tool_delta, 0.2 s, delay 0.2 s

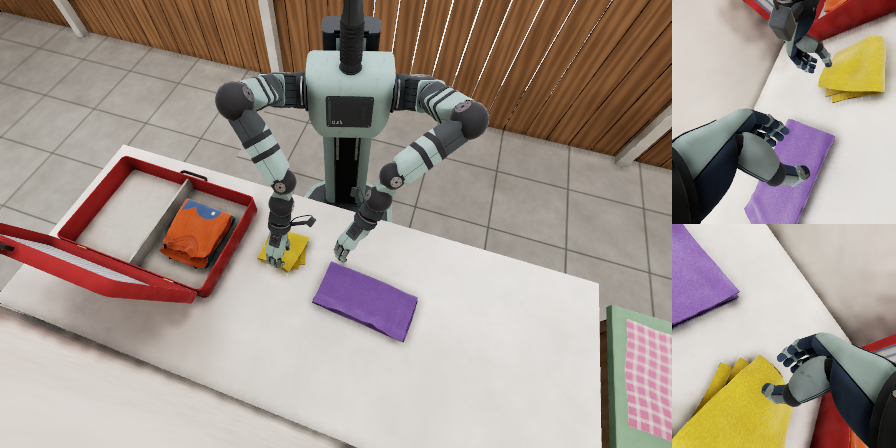R -163 1005 446, 7 99 14, -38 16 -91, 36, tips 13 16 104, 18 64 105, 4 67 105, -11 66 102. L 31 947 444, 0 100 0, 72 0 69, 50, tips 12 -8 104, 17 -71 106, 4 -70 105, -11 -71 102. Base. Camera 1082, 0 87 48, 100 0 0

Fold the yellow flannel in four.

R503518529502501505503t500496500i500501500m500499500r500500500 L500500500500500500499t500500500i500500500m500500500 B500500500
